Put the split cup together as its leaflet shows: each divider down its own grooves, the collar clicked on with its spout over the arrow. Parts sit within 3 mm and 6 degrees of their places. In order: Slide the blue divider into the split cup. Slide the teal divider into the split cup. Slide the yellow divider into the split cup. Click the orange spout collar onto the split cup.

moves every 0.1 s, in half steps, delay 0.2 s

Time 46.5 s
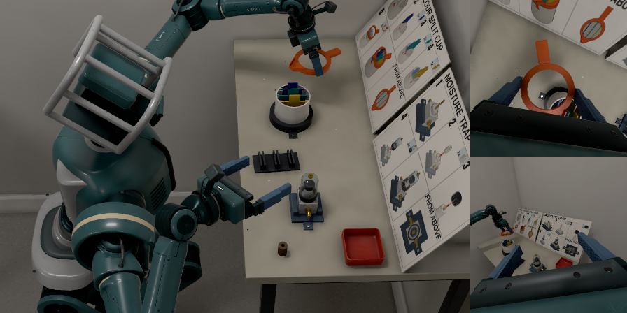C548 R520763475577512563564480426110e461806386 L556821621532595504512500401100e472794644

L467500448500538500500
L467502450500536502500
L469502452498536502500
L474510459498530500500
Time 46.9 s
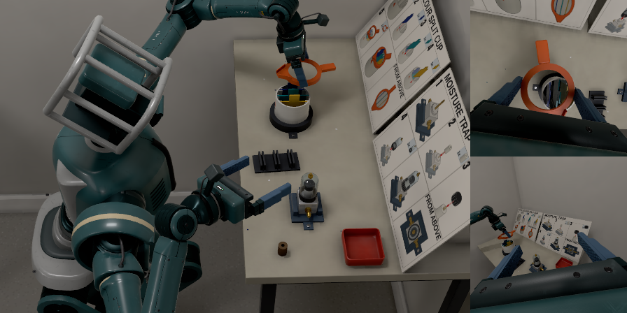C548 R520763475577512563564480426110e462806386 L548820610532595495484501401100e468795645

L483520472500520500500
L492518485500510500500
L496512496
hold
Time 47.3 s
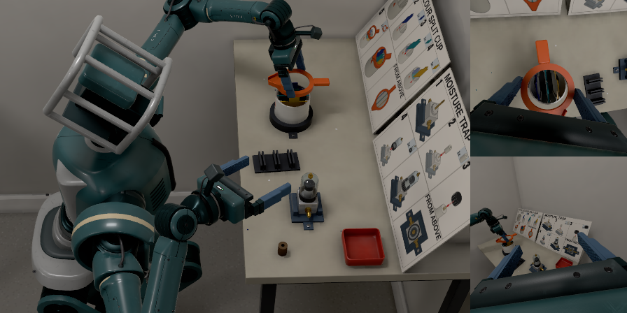C548 R520763475577512563564480426110e462806386 L544824604530595490468500405100e467796646

L502502500
hold
hold
hold
